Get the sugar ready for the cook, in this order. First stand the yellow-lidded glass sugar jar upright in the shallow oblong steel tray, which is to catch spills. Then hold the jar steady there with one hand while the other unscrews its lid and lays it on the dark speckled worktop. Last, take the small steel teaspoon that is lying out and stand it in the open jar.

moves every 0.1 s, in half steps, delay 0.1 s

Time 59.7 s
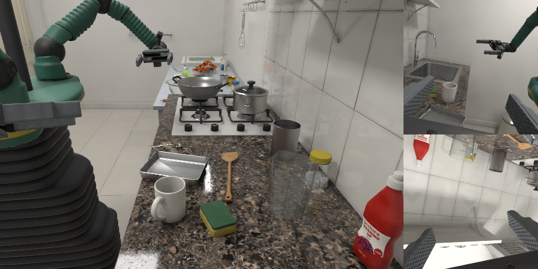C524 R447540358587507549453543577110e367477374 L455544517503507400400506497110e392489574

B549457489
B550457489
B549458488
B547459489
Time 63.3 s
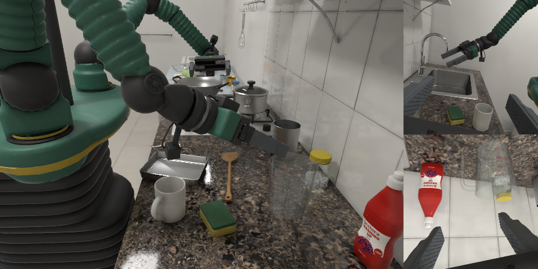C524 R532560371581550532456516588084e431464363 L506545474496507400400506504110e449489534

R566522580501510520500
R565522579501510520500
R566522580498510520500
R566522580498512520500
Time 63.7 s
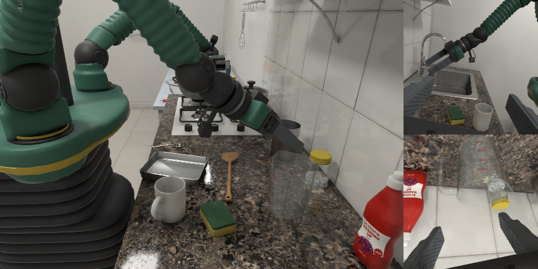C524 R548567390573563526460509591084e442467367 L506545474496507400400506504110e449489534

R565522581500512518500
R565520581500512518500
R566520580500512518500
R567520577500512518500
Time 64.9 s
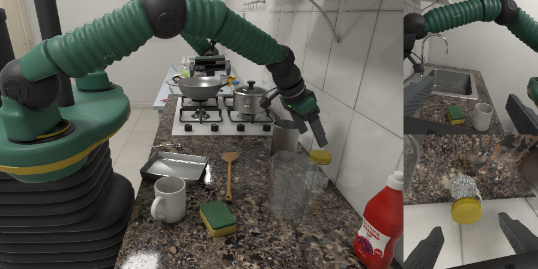C524 R583584431552585513477500597084e479500392 L506545474496507400400506504110e449489534

hold
hold
hold
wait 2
R498494494
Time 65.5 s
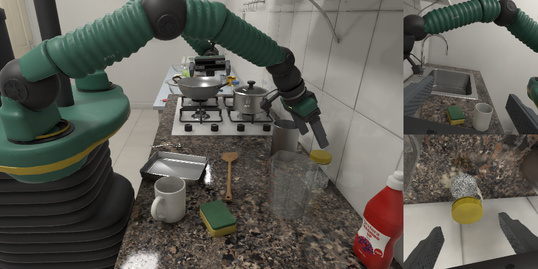C524 R583584431552584513477500597084e479500392 L506545474496507400400506504110e449489534

hold
R496494495
hold
hold
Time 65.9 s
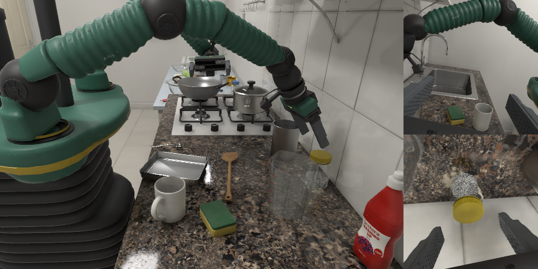C524 R583584430553584513477500597084e479500392 L506545474496507400400506504110e449489534

hold
R507518499
R518540500
R524552501
R525550502
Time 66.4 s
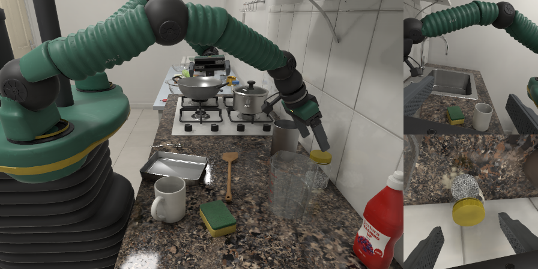C524 R584587430552584513477500597084e481504393 L506544474496507400400506504110e449489534

R523544502
R520538502
R517528502
R513522503
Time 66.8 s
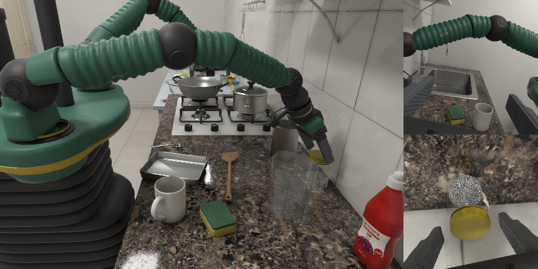C524 R591598431552584513477500597084e485517395 L506545474496507400400506504110e449489534

R506510501
hold
R497496497
R497496497500500500460
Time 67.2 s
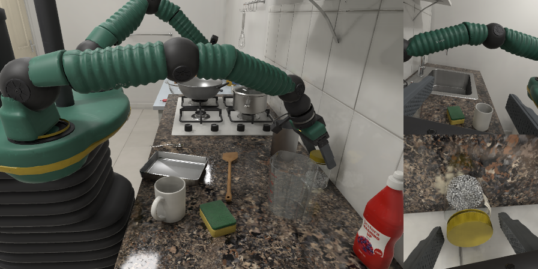C524 R593602432552584513477500597084e486522397 L506545474496507400400506504110e449489534

R497496497500500500460
R496496498500500500460
R496496498500500500460
R496498498500500500490
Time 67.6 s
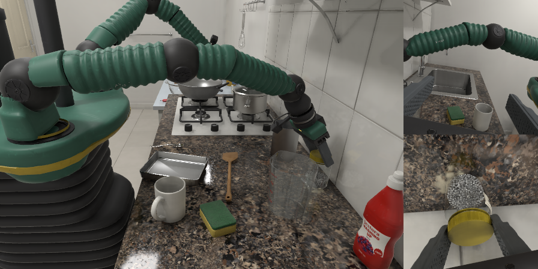C524 R593602432552584512477500597060e486523397 L506545474496507400400506504110e449489534

R496498498502500499490
R496498498502500499490
R496498498500500500500
hold
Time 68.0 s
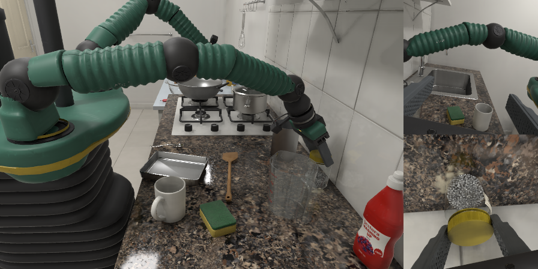C524 R593602432553584513477500597060e486522397 L506545474496507400400506504110e449489534

hold
hold
hold
R493470498
R487444497500498500500
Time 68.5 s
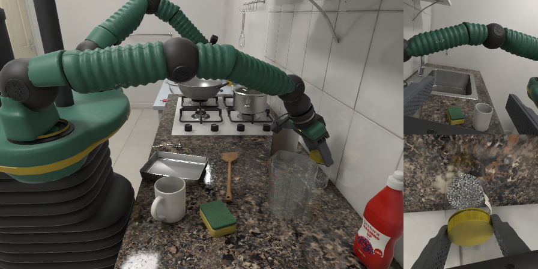C524 R593602432552584512477500597060e486523397 L506545474496507400400506504110e449489534

R463432502500490500500
R428444507498480504500
R401462512497472505500
R389478516497466505500
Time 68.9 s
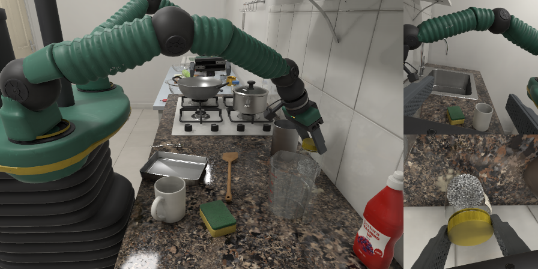C524 R583591433550585516468501595060e483508392 L506545474496507400400506505110e449489534

R383490519498462507500
R383492519498462507500 L496500495500500500490
R383492519498462507500e467454463 L483518496504496502500
R383490519499462506500 L469540494507492502500
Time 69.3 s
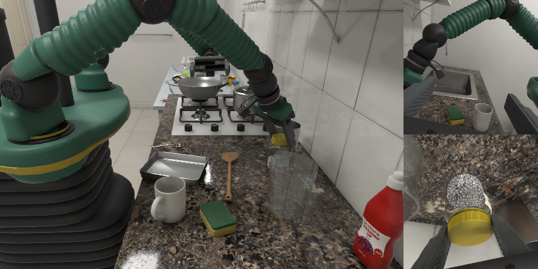C524 R560589437541587526444501583060e475493382 L506545474496507400400506504100e449489534

R382490517500462503500 L452560493510488502500
R382490517500462503500 L444574492513486503500
R383490519500462503500 L441580492514484504500
R383490519503462503500 L441582492515484506500
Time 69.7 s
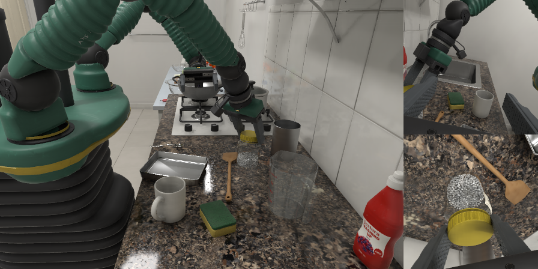C524 R536588441531588535424501565060e467484375 L497559472505514401400504495100e445488535

R383490519504462502500 L441584492515484506500
R385490517504462502500 L440582493515486503500
R383490519504462499500 L440582493515486503500
R384490520506462498500e478494467 L442582493515484506500
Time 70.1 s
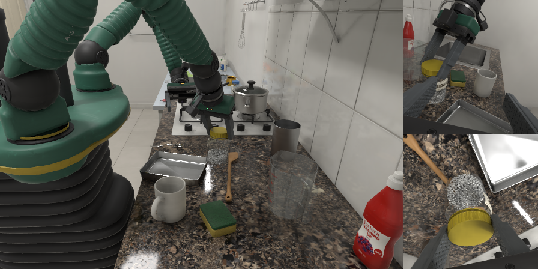C524 R512587445520588544410500543060e460480366 L485577471516523404401502484100e442489539

R383490519507464499500e480498467 L443582490515484506500
R386490519507464499500e485504466 L446582488514486504500
R393496515507466499500e490508469 L464574478511490504500
R408502514507470499500e498510478 L482562468507494502500
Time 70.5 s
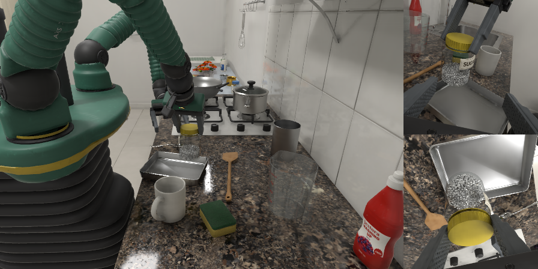C524 R488586448510586551402500519060e455478360 L474595469526532409404500473100e440497547

R442514509504480499500e509512495 L497542468504498502500
R477524503e518512509 L504524473
R493518501e515510509 L503510485
Re505504503
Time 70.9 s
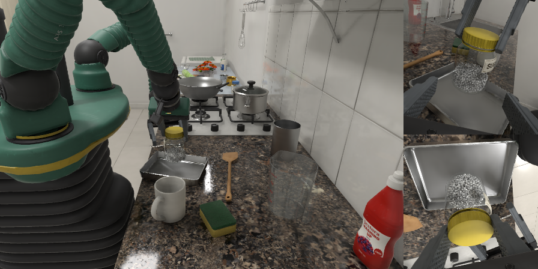C524 R478590450504584554400500507060e456479359 L473603463527534410404500471100e442507551

R497494497500500500500
hold
R497496497
hold
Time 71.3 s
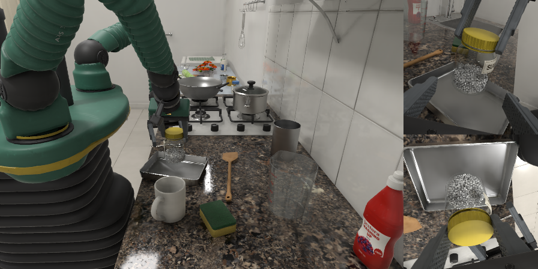C524 R478590450504584554400500507060e456479359 L473604463527534410404500471100e442508551

hold
L497496497
hold
L497496497
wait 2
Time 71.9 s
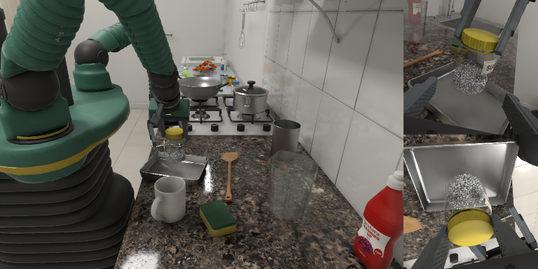C524 R478590450504584554400500507060e456479359 L473603463527534410404500471100e442508551

R499518498
R497540500
R497542500
R497530497
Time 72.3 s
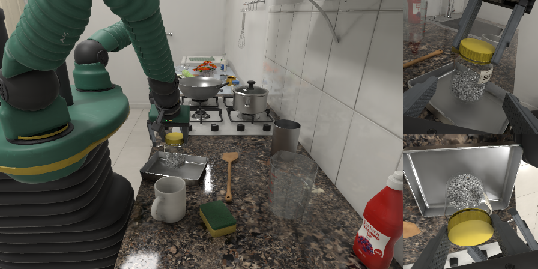C524 R478595450504584554400500507060e459480362 L473603463527534410404500471100e442508551

R497520497
R497516497500500500518
R497508497
hold
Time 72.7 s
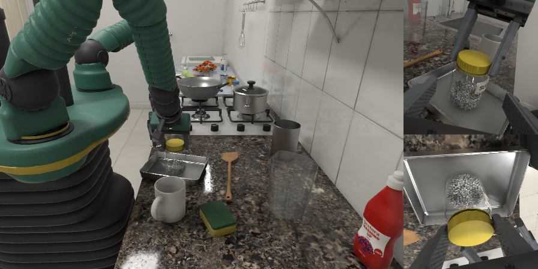C524 R478601450504584554400500507071e462481368 L473603463527534410404500471100e442508551

R497498497
hold
hold
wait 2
R497498497487500500500 L505508478
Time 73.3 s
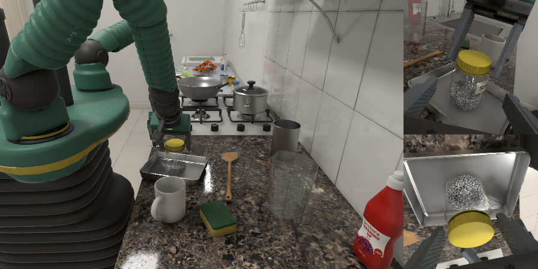C524 R478601450504584554400500507078e463481368 L473603463527534410404500471100e442508551

R497498497476500502500 L512518459
R497496497468500503500e485470564 L516524450
R500494497466500502500 L516522450
R499492496464500501500 L515520449
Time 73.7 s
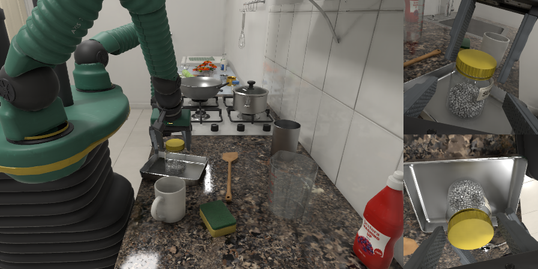C524 R478601450502592539400500507078e461477376 L476608455527534410404500471100e446514551

R498492494464500501500 L512516451
R498492494464500504500 L508512460
R498494494464500504500 L506508469
R499494496470500501500 L503504482
